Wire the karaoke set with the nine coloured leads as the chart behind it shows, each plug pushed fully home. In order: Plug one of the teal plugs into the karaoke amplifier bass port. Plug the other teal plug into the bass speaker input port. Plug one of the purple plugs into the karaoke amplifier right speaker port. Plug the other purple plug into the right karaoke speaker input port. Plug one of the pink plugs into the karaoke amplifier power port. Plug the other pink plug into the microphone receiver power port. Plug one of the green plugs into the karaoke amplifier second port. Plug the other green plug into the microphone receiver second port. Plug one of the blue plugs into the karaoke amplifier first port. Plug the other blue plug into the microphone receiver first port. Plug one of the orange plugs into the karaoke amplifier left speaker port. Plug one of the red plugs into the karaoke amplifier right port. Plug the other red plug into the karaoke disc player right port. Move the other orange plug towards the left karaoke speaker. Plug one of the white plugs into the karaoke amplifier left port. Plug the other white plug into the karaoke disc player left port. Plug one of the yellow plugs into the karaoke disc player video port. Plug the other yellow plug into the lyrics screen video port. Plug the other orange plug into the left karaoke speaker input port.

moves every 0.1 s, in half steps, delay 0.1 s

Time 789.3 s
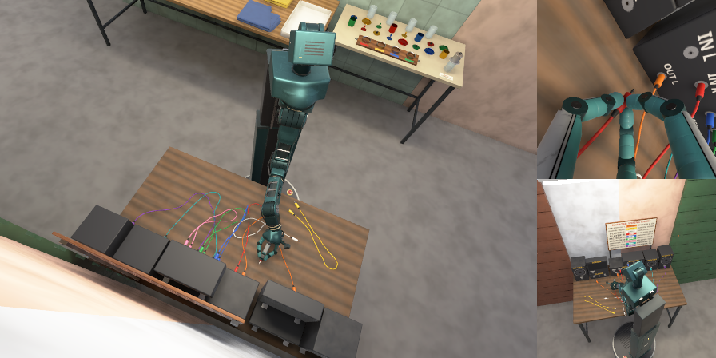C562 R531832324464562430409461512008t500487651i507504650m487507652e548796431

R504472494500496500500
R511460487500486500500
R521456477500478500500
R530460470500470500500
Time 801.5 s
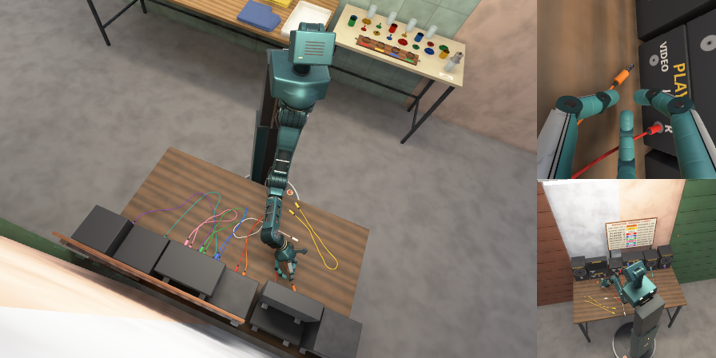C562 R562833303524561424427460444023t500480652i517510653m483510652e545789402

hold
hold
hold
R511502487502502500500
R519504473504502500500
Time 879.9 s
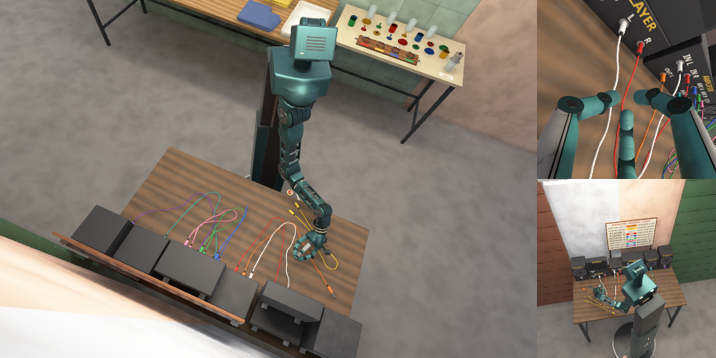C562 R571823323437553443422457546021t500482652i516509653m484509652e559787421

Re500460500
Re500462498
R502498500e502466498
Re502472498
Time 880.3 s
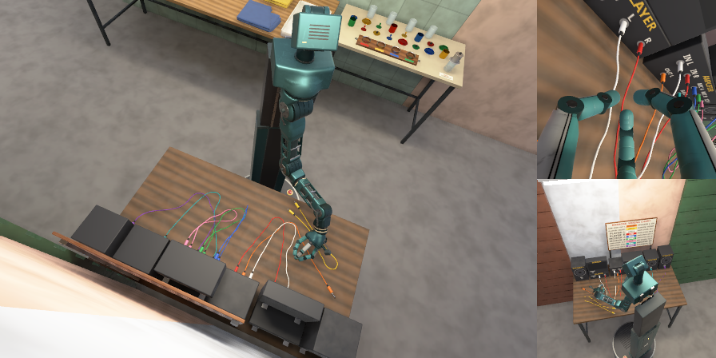C562 R571823324437553443422457546021t500482652i516509653m484509652e559781421

R500498500e502478498
Re500484498
hold
hold
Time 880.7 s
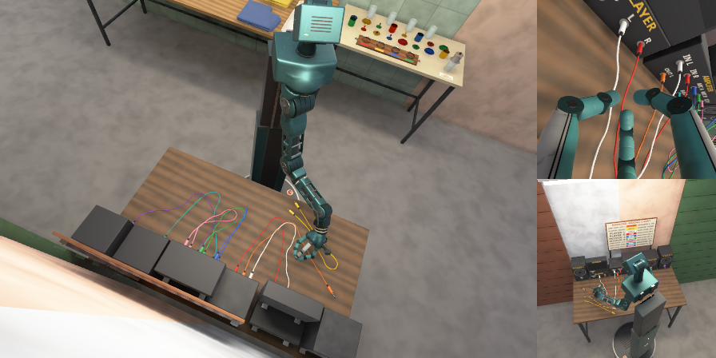C562 R572823324437553443422457546021t500482652i516509653m484509652e559775420

R500500500
R502508502502492502500
R506518504502482504500
R504518506501474510500
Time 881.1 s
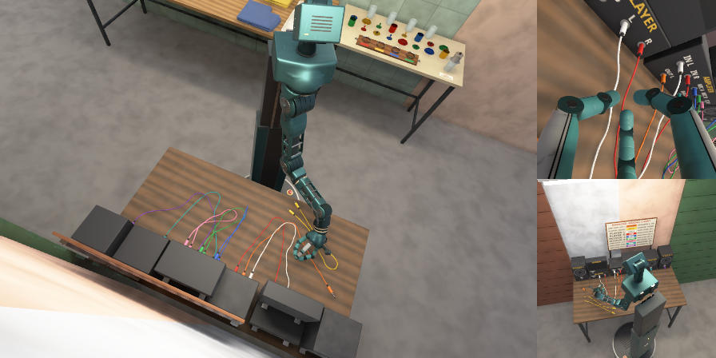C562 R572824324438553442421457544021t500482652i516509653m484509652e559775420

R498512508501470514500
R496502506503468518500
R494496506503468522500
R492490504503470524500
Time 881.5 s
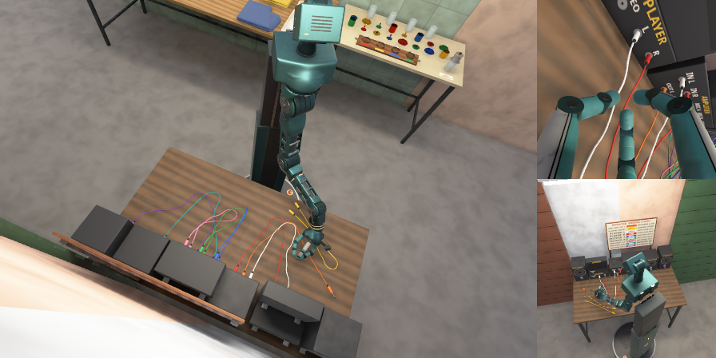C562 R572826325447548430419448526021t500482652i516509653m484509652e555777425

R492486504503472526500
R494484502503472526500
R496482502503474526500
R498480500502474528500
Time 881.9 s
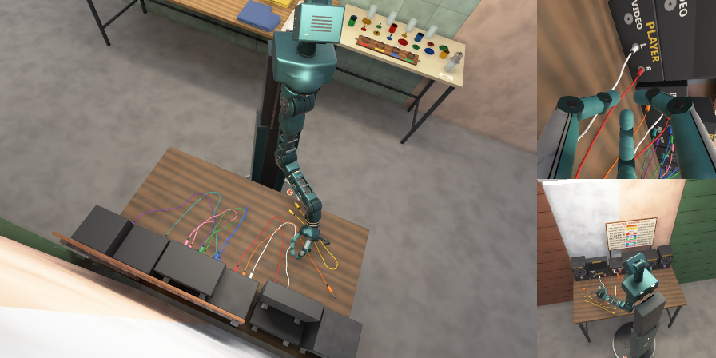C562 R571823325455540420426433508021t500482652i516509653m484509652e553777430

R500480500502474528500
R502480500503474526500
R502480500503474526500
R504482502502474528500
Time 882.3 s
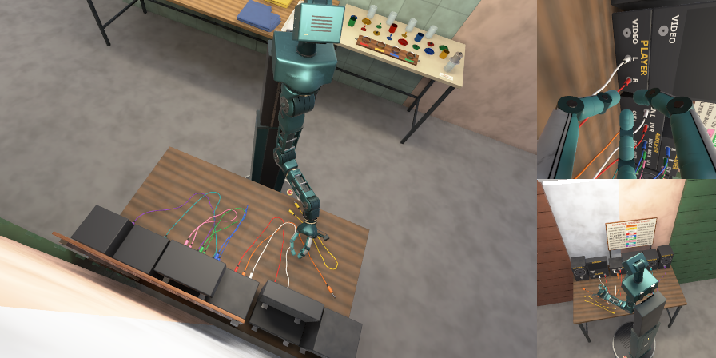C562 R571819325464533413441419493021t500482652i516509653m484509652e551777432

R506484502504474528500
R508484500505472526500
R510484501505474526500
R512486503503474526500
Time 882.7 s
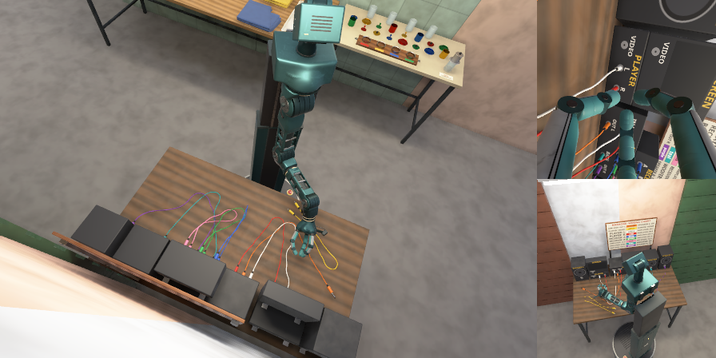C562 R573815325477530407462410481021t500482652i516509653m484509652e550777434

R514486503505472526500
R514488505505472526500
R516490505505474524500
R516494507507474524500
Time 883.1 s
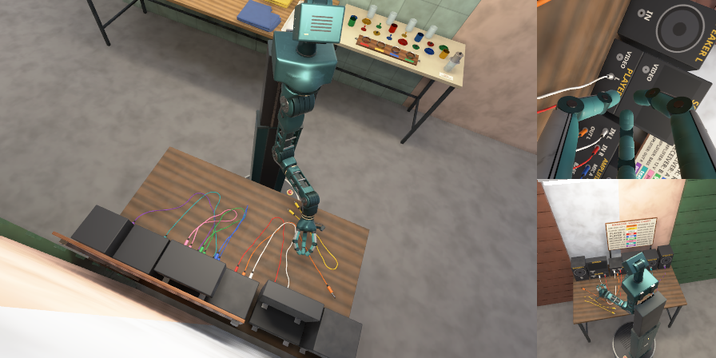C562 R576812326492529405488405472021t500482652i516509653m484509652e550777435

R518494507507472526500
R520496509507472524500
R520498509507472524500
R517500511507472524500
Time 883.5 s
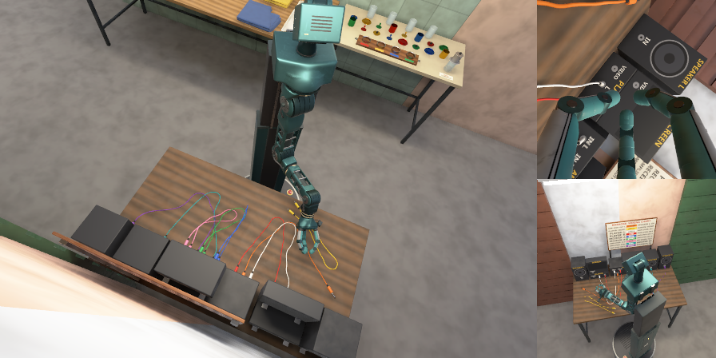C562 R581811328506534406513406467021t500482652i516509653m484509652e550777435

R519502513509472525500
R519504515509474523500
R519504515509472523500
R519506517509472525500
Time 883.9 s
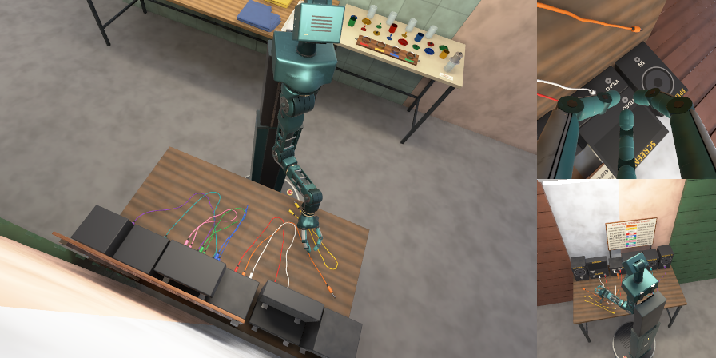C562 R585812331517541410533412466021t500482652i516509653m484509652e550777435

R519508517509472523500
R519510519509472523500
R517510521511470523500
R517512525511470521500
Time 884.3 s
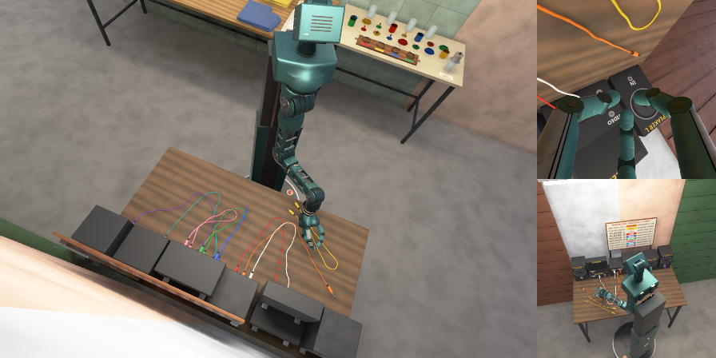C562 R589814335527550418555422470021t500482652i516509653m484509652e550777434

R515512525511472521500
R515514527513472521500
R515514527513470521500
R512516529513470521500
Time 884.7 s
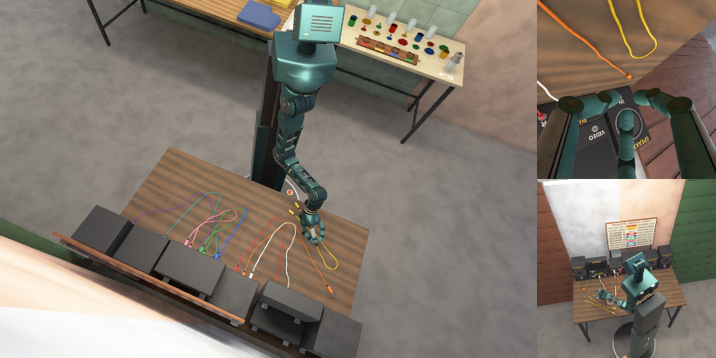C562 R593817341535562430572435478021t500482652i516509653m484509652e551777433

R510516531513470521500
R508516530513472521500
R508516532515472519500
R506516532515470519500
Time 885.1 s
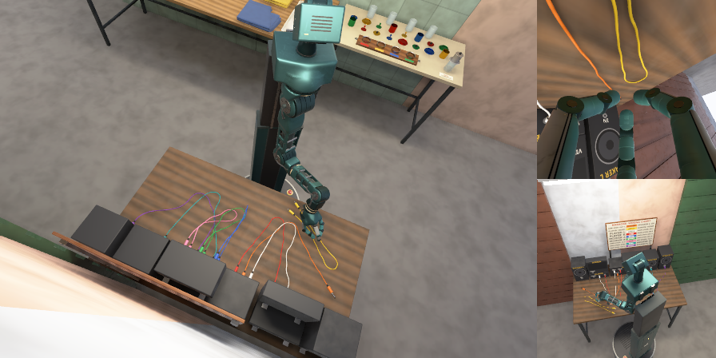C562 R595821349538576447586450492021t500482652i516509653m484509652e552777432

R504516532515470519500
R504516534515470519500
R504514534515470519500
R500514536515470519500
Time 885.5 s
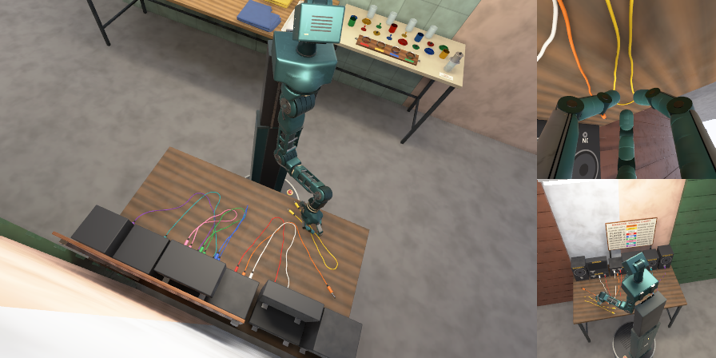C562 R596824355538585463592462505021t500482652i516509653m484509652e553777431

R498514536517472517500
R498514536517472517500
R498514536517470517500
R496512534517470517500
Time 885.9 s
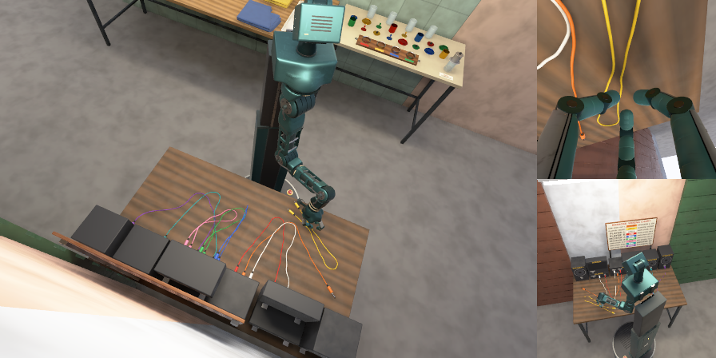C562 R596828365531594483593474524021t500482652i516509653m484509652e554777430

R494510534519472517500
R492508534519472515500
R492508534519470515500
R492508534519470515500
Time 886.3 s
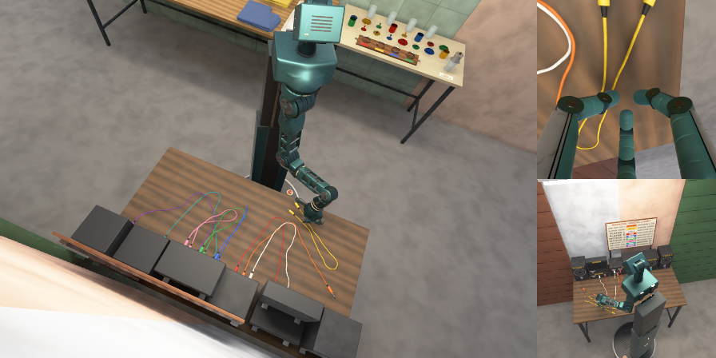C562 R594830372522598500590480539021t500482652i516509653m484509652e555777429

R492506532519472515500
R490504530519472515500
R491504528519472515500
R491504528519472515500
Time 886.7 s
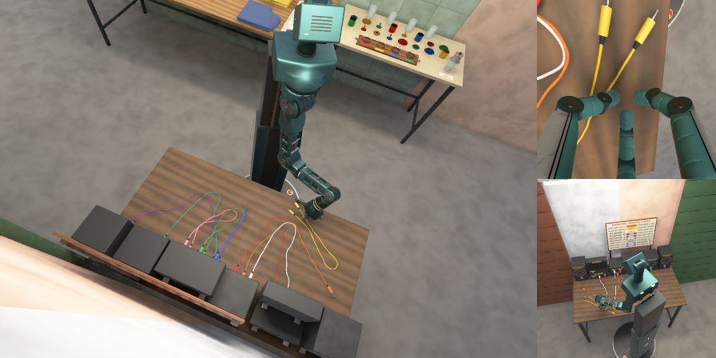C562 R592832380507598520580483557021t500482652i516509653m484509652e558777427

R491502526521472515500
R491500524521470515500
R491498522521472515500
R491498522521472513500
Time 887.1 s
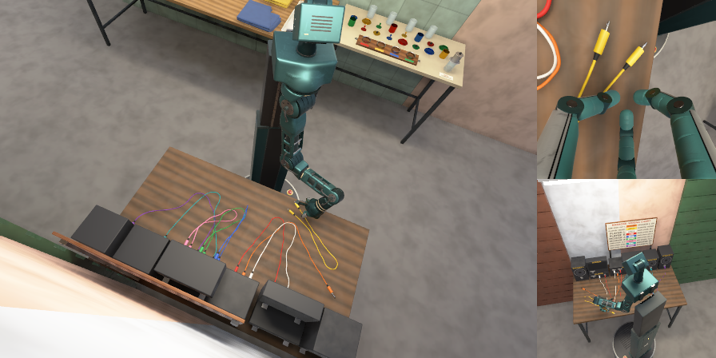C562 R590832385492594532570482569021t500482652i516509653m484509652e560776425

R493496518521472513500
R493496516521472513500
R495496514521472515500
R497496512521472515500
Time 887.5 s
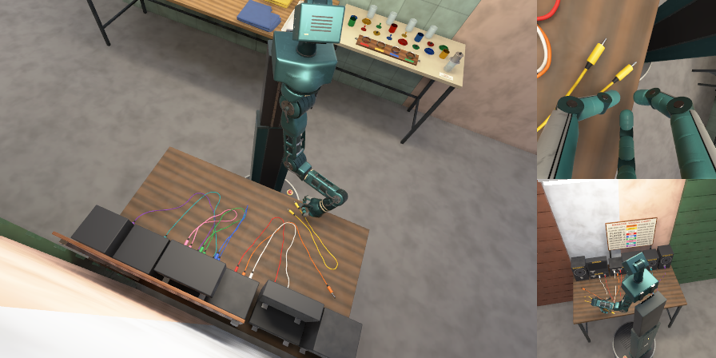C562 R587831390474586544556477579021t500482652i516509653m484509652e563775423

R499496510521474513500
R502496506521474513500
R504498504521472515500
R506500502521472515500
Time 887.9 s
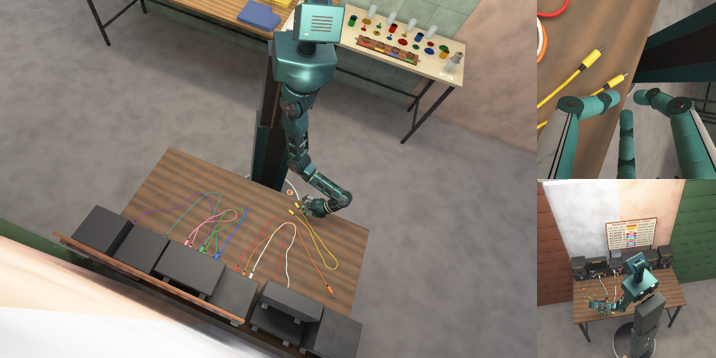C562 R586830392453573550540468586021t500482652i516509653m484509652e570773419

R510502501519474513500
R508502498512484507500
hold
R498500500500500500500
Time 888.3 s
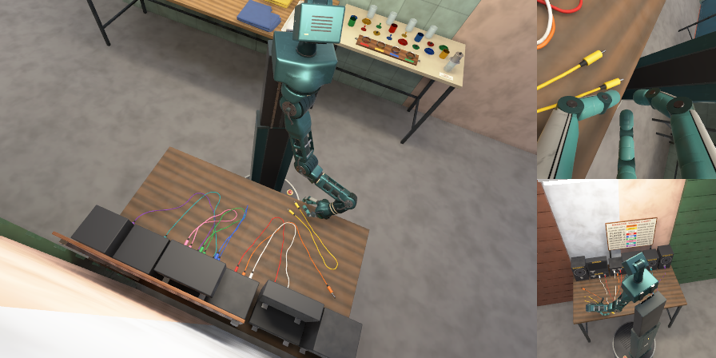C562 R588830392440563549530461587021t500482652i516509653m484509652e575771417

hold
hold
R508506498506492504500
R514514497509484511500
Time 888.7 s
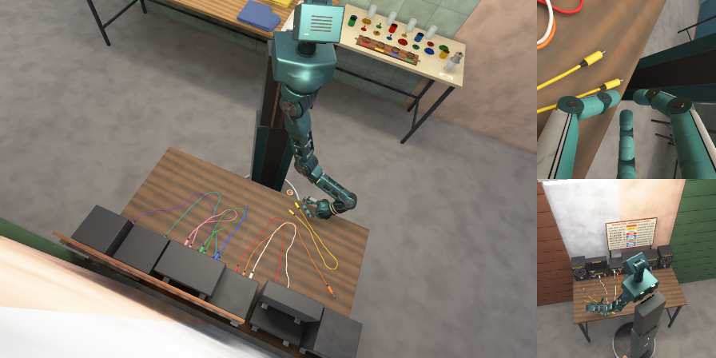C562 R587830392440563549530461587021t500482652i516509653m484509652e575771417

R518518495507484510500
R516518497504488506500
R508512498500494502500
R502504500
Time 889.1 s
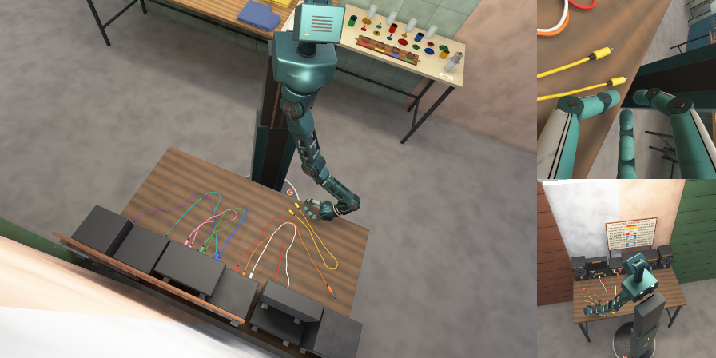C562 R591833392430555545523458588021t500482652i516509653m484509652e584767414

hold
hold
R498498496500506500500
R497494490498516498500
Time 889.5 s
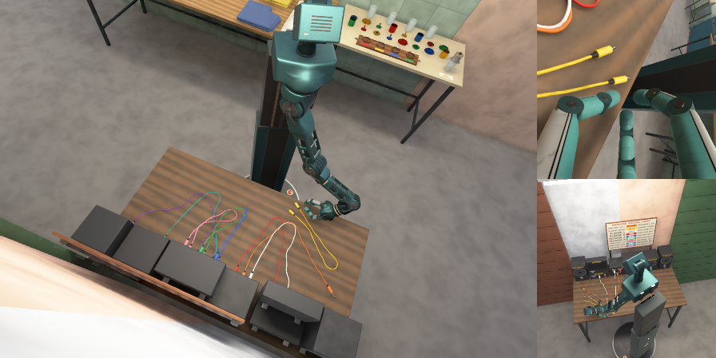C562 R590834392430556545523458588021t500482652i516509653m484509652e584767413

R493496484498526498500
R491500479498532496500
R491500479496536496500
R491500479496536498500
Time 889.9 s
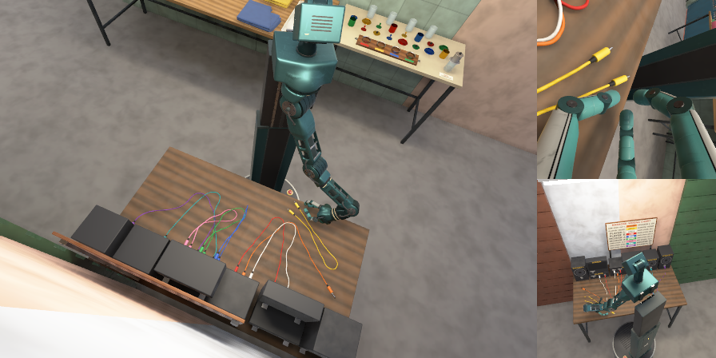C562 R590833389440558555537459583021t500482652i516509653m484509652e583766409

R491502481496530498500
R493502486496526498500
R495502490496520498500
R496500492498512500500
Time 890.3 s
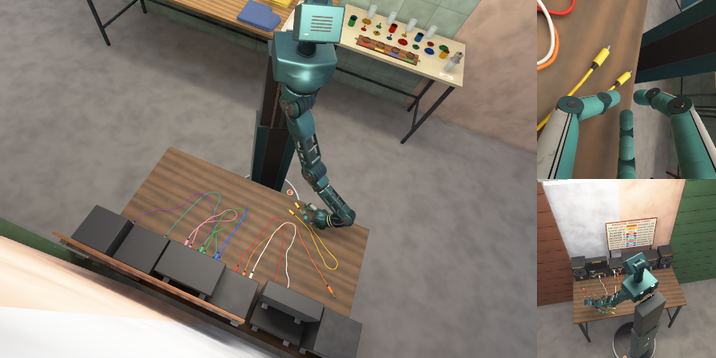C562 R588834385456561566555460573021t500482652i516509653m484509652e581764403

R498500496500506500500
hold
hold
R489504513496500498500i499499500m501500500
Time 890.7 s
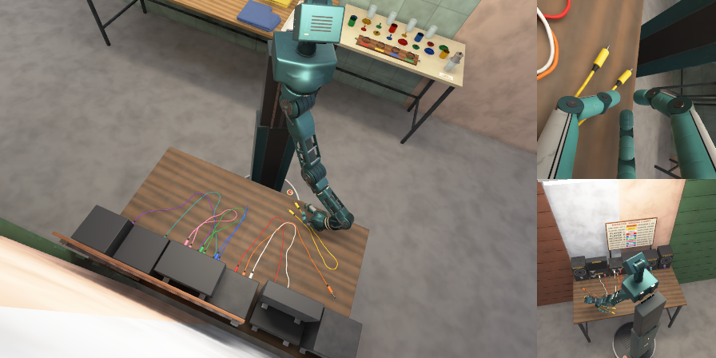C562 R588834384460561568559460570021t500482652i516509653m484509652e581764401

R477508527492500496500t500503499i495497498m505497498
R468508534492500496500t500502500i498499500m502499500
R468506534492500496500t500501500i498499499m502499499
R470506532492500496500t500504499i495497498m505497498
